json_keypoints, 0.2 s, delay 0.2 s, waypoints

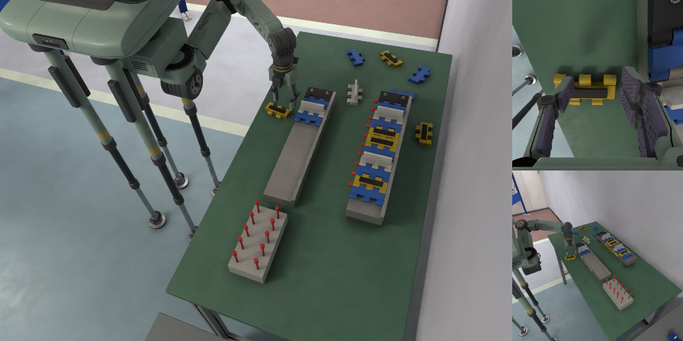R 552 113 49, 0 0 -100, 98 -19 0, 59. Base. Camera 910 -822 1035, -28 51 -81, 93 37 -9
{"arm": {"points": [551.9, 112.7, 169.0, 513.5, 120.2, 48.9, 591.1, 104.9, 49.1]}, "base": [0.0, 0.0, 0.000]}

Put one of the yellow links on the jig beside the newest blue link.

{"arm": {"points": [551.8, 112.5, 169.0, 513.5, 120.4, 48.9, 591.0, 104.8, 49.2]}}
